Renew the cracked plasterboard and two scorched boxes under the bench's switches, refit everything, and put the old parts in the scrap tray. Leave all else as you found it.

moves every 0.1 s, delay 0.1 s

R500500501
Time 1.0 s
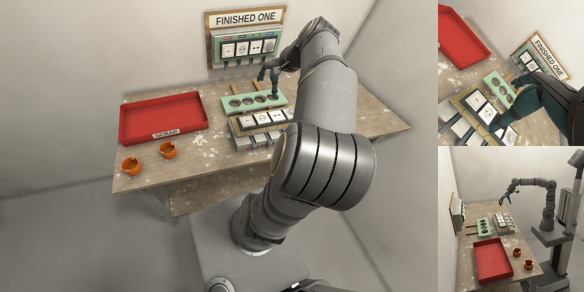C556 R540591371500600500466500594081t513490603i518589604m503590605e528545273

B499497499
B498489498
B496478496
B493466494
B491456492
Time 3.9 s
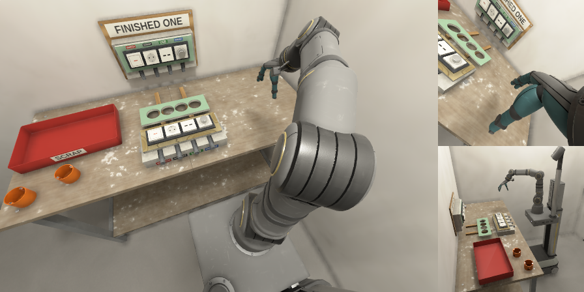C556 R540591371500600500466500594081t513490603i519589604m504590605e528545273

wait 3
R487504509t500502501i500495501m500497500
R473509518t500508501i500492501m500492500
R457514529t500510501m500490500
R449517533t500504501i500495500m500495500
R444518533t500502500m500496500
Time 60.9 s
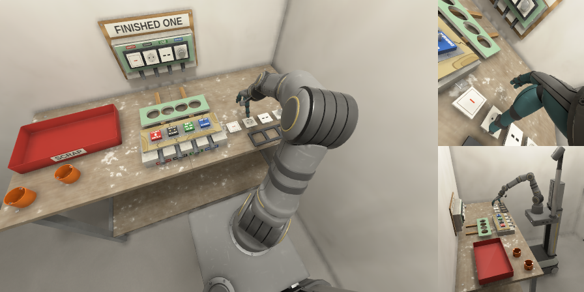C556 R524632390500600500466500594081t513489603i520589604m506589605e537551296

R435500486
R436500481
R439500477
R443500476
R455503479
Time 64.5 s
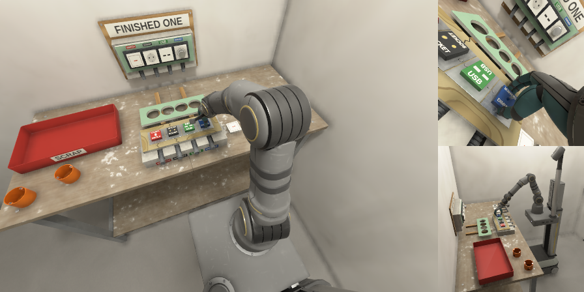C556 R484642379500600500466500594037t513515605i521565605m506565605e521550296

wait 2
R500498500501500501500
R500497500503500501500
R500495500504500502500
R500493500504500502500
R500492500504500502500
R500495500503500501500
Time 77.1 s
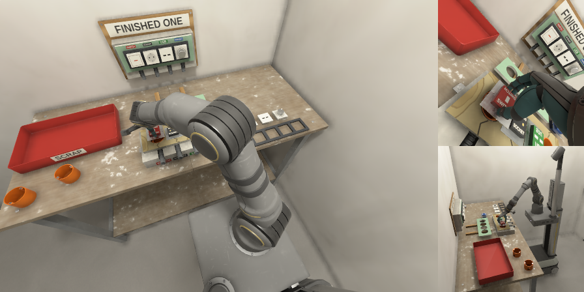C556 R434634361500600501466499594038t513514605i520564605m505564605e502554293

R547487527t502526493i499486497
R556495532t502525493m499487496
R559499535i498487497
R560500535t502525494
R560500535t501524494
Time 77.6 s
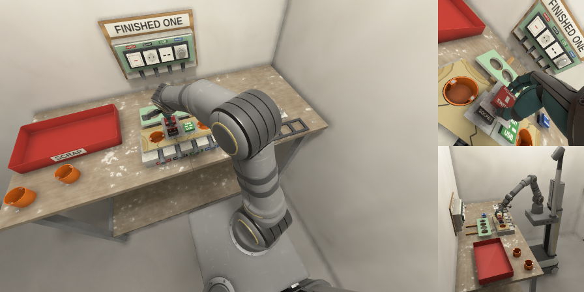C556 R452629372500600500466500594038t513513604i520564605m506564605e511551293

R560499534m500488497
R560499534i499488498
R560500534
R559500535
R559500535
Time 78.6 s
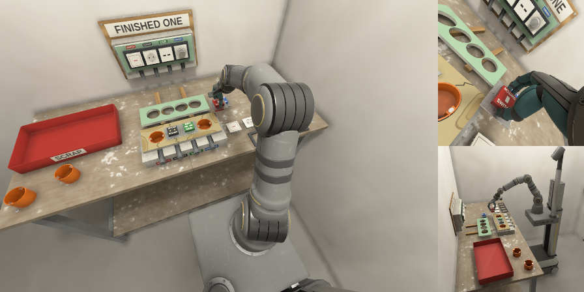C556 R502631400500600499466501594038t513513604i520564605m506564606e528555306

R524542514
R512541507
R504534502
R501528500
R500517500
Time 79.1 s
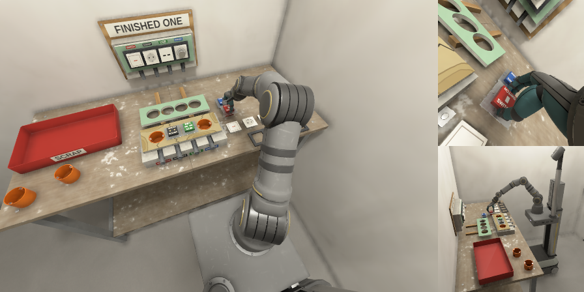C556 R512646406500600499466501594038t513513604i520564605m506564606e534562315

hold
R500502500
hold
hold
hold
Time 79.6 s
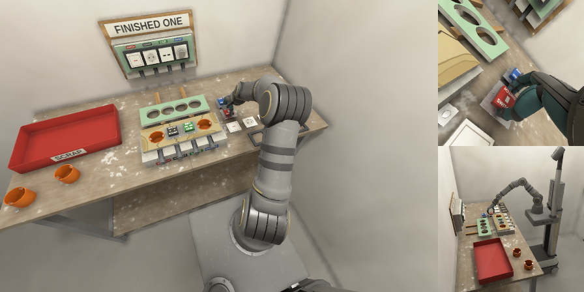C556 R512652406500600500466500594038t513513604i520564605m506564606e534564317

hold
R500500499
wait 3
Rt501518497i499491499m499491498
Rt500506499i500497499m500497499
Rt500499500i500501500m500501500
Rt500499500
Rt500499500i500502500m500502500
Rt500498500i500502500m500502500
Rt500495500i500505500m500506500
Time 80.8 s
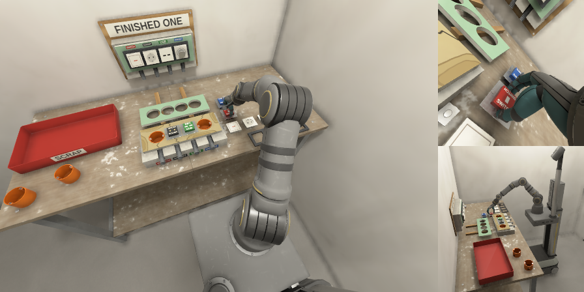C556 R512652406500600500466500594043t513511604i520566605m506566606e534563317

R500500501t500494500i500506500m500506500
Rt500496500
Rt500499500
R500500500
hold
R500497500
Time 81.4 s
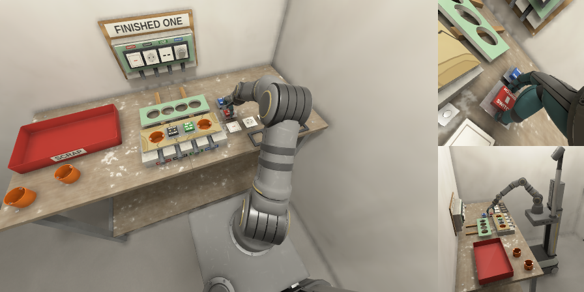C556 R512652406500600500466500594054t513506604i520572605m506573606e534563317

R500484500
R498469498
R489456493
R478452486
R464460477
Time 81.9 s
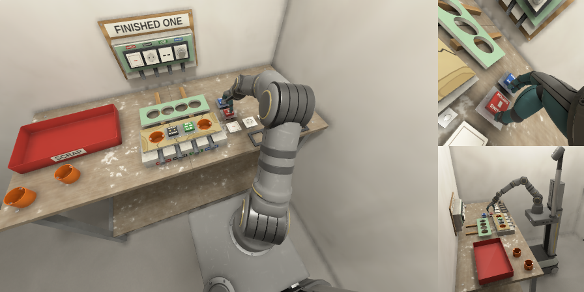C556 R511644405500600500466500594054t513506604i520572605m506573606e533560313

R454471471
R448485467
R445493466
R445498465
R445499465
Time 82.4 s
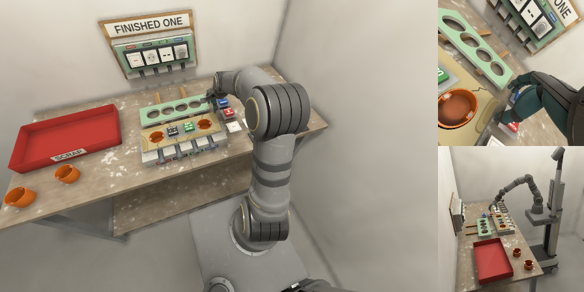C556 R491632392500600500466500594054t513506604i520572605m506573606e524553302

R445500464
R445500465
R444500465
R445499465
R447499466
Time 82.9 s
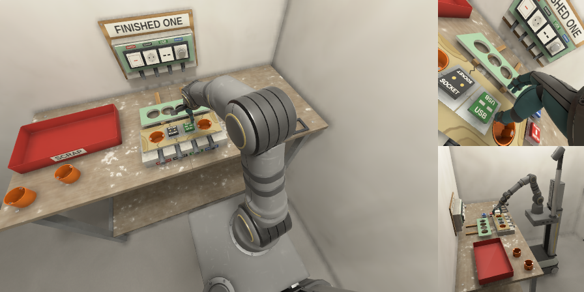C556 R470632379500600500466500594054t513506604i520572605m506573606e516550294

R452500469
R465506478
R478511486
R490510494
hold
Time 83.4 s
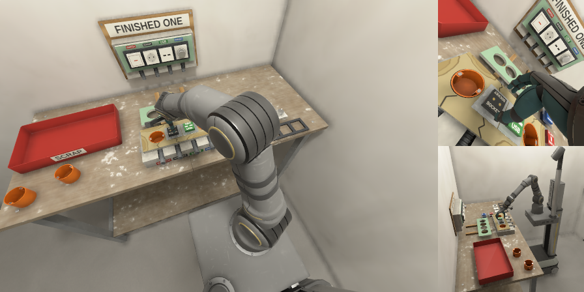C556 R451634367500600500466500594054t513506604i520572605m506573606e509551291

hold
R501500501
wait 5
R501499501
hold
hold
hold
R501508501
R501516501
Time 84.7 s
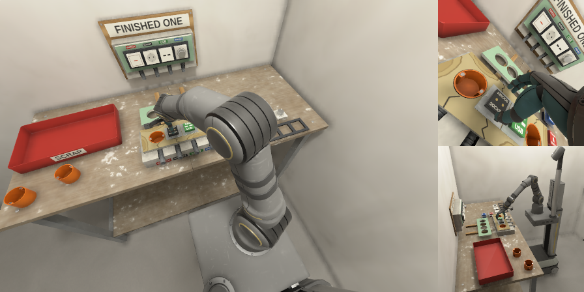C556 R450635367500600500466500594054t513506604i520572605m506573606e508551291

R500521501
R500518501
R500511500
hold
R501501500
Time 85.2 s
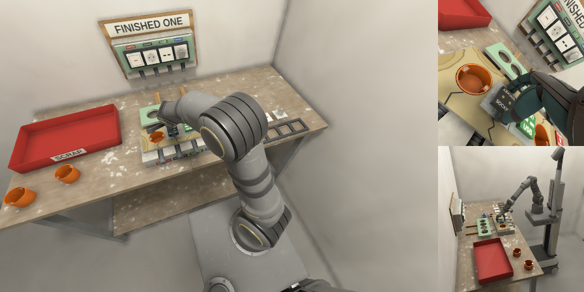C556 R450641367500600500466500594054t513506604i520572605m506573606e505553293

hold
hold
Rt500505500i500495500m500495500
hold
Rt500505500i500495500m500495500
Rt500505500i500495500m500495500
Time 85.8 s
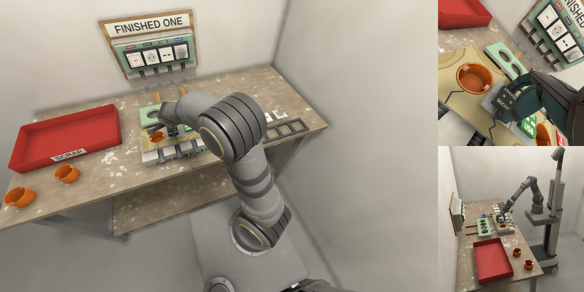C556 R450642367500600500466500594048t513509605i520569605m506569606e505553293

Rt500504500i500495500m500494500
Rt500504500i500498500m500497500
Rt501509499i499496499m499495498
Rt502529492i498486497m499486495
Rt505544481i498477493m499478491
Rt506547477i498475492m499476490
Rt506547476i498473491m499474489
hold
Rt506547476
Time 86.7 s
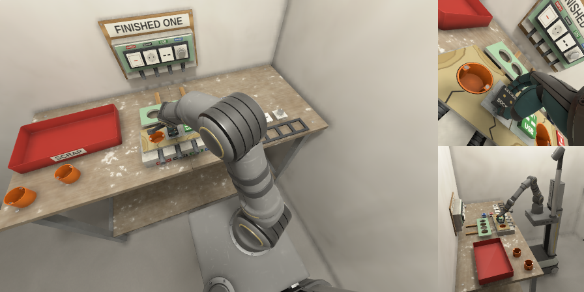C556 R450642367500600500466500594037t513515604i520565605m505565605e505553293

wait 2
R500498501502500501500
R500496501503500501500
R500494500504500502500
R500493500504500502500
R501493500504499502500
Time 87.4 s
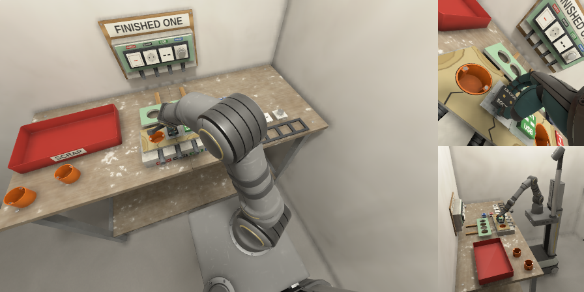C556 R450641367499600502467497594037t513514605i521564605m505564605e505553292

R502495501504500501500
hold
R501498500
hold
hold
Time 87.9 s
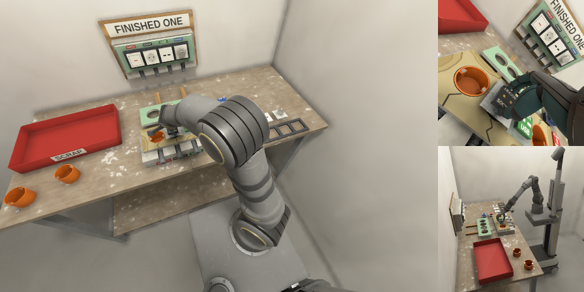C556 R450639367498600507467493594037t513514605i521564605m505564605e505552290

hold
R501495501498500499500t505543481i496477494m499477492
R500491501496500498500t504537486i497480495m499481494
R500486502494500498500t503533489i498482496m500483495
R502483502495500498500t503530490i499483496m500484495
R509478506496500499500t502528492i498484497m500485496
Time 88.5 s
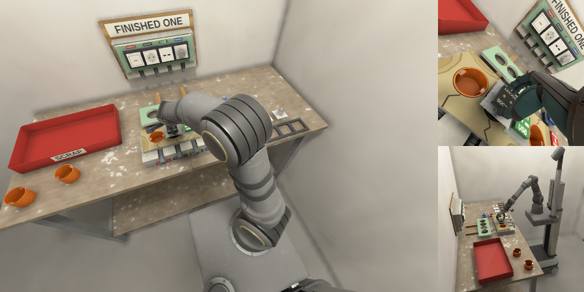C556 R450637367499600503467497594038t513514605i520565605m505565605e507551291

R520475511t502526493i498485497
R535480520i499486497m499486496
R549488528t502525494i499487498m499487497
R558496533
R562499535t502524494m500488497
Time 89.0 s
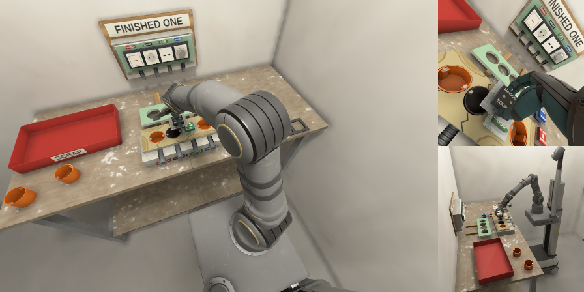C556 R460629372500600500466500594038t513513605i520564605m506564605e513550291

R562499535
R561499535
R561499535i499488498
R561500535
R562500535
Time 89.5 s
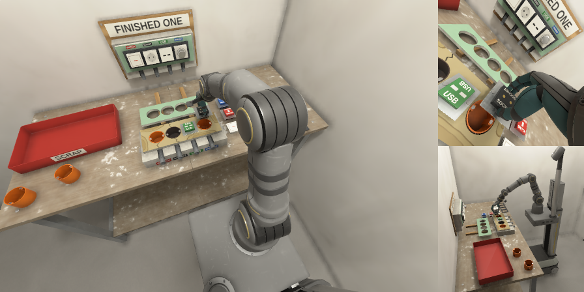C556 R485629387500600500467500594038t513513604i520564605m506564606e520550296

R561500535
R561500535e526512524
R561501534e527514525
R561506534
R558513533
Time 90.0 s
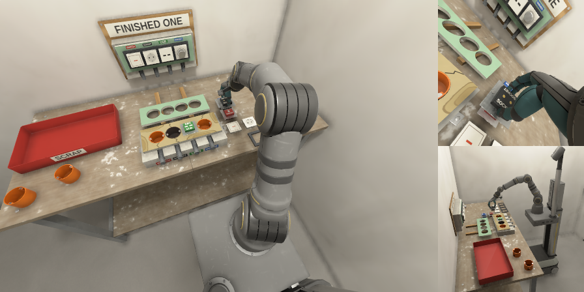C556 R511629401500600499467501594038t513513604i520564606m506564606e530554305

R550527529
R541538523
R527543515501500500500
R514541508
R505535503
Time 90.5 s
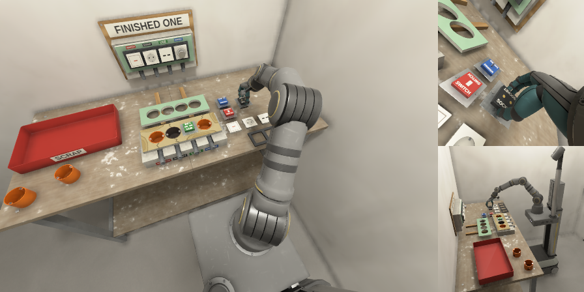C556 R530639412500600499466501594038t513513604i520564606m506564606e540564316

R501529500
R499519499
hold
hold
hold
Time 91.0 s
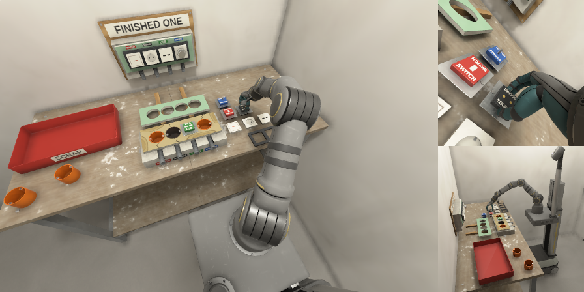C556 R532652413500600500466500594038t513513604i520564606m506564606e542569320

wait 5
Rt501512498i499494499m499494498
Rt499500500i500499500m500499500
Rt500499500i500501500m500501500
Rt500499500i500502500m500502500
Rt500499500i500503500m500502500
Rt500498500i500503500m500503500
Rt500493500i500507500m500507500
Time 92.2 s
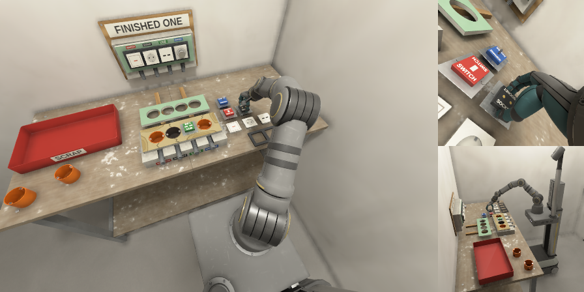C556 R532652413500600500466500594044t512510605i520566606m506566606e542569320

Rt500495500
Ri500504500
Rt501500500
Rt500501500m499500500
hold
R499491500
R499476499
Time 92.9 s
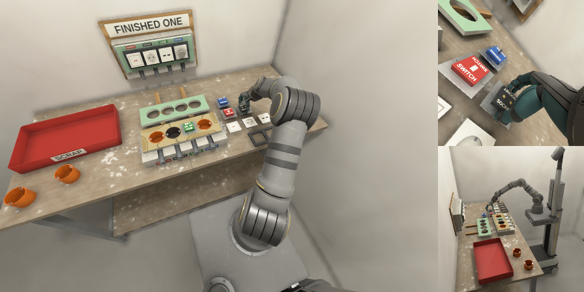C556 R532652413500600500466500594055t513506605i520573606m505573606e542569320

R492460495
R482451489
R468455480
R457466473
R448480467
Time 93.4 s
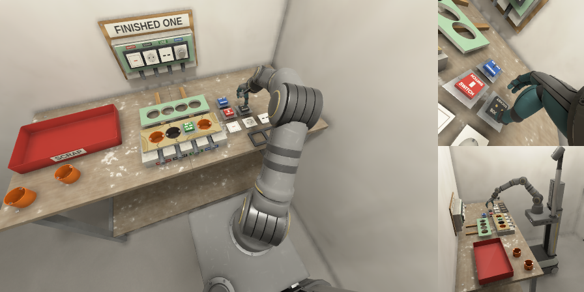C556 R527637410500600501466499594054t512506605i520573606m505573606e538561314

R444490465
R442496465
R443499465
R442500464
R442500464
